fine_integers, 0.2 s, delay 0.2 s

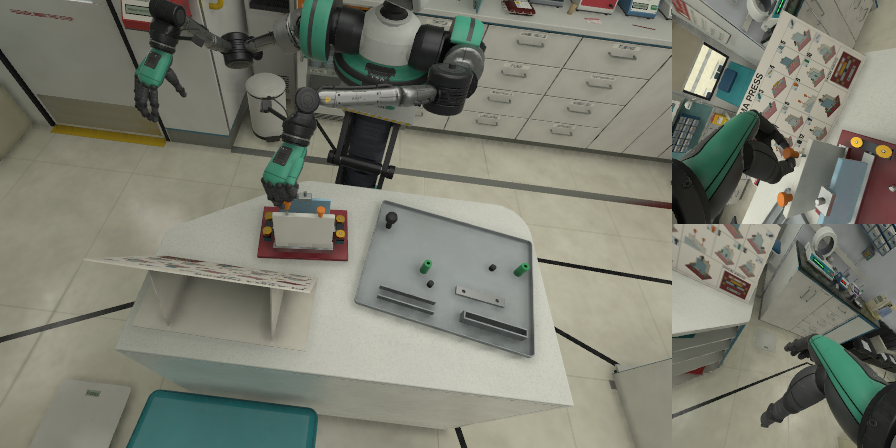R 399 -521 222, -1 0 -100, 98 -20 -1, 96, tips 15 -12 123, 21 106 124, 4 106 125, -13 107 122, -28 104 102. L 609 -108 232, 12 22 -97, -94 34 -4, 7, tips 15 -31 124, 15 -60 126, 7 -45 63, -10 -43 55, -22 -42 51. Base. Camera 1055 84 868, -55 -9 -83, -27 96 8
39901,-52092,22184,-24278,-19879,158,9600,1498,-1206,12306,2109,10566,12423,397,10634,12532,-1252,10670,12162,-2813,10436,10222,60909,-10796,23183,-16841,23788,1622,666,1549,-3094,12389,1550,-6012,12560,680,-4509,6270,-1046,-4332,5549,-2218,-4191,5087,0,0,0

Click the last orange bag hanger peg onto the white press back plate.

39905,-52099,22157,-24276,-19874,158,9600,1492,-1200,12307,2112,10562,12425,393,10631,12533,-1256,10666,12164,-2816,10434,10224,60893,-10933,22379,-16703,23581,1762,0,1629,-3896,12170,1661,-5168,12315,676,-4515,6268,-1068,-4364,5535,-2175,-4188,5080,-9,8,2
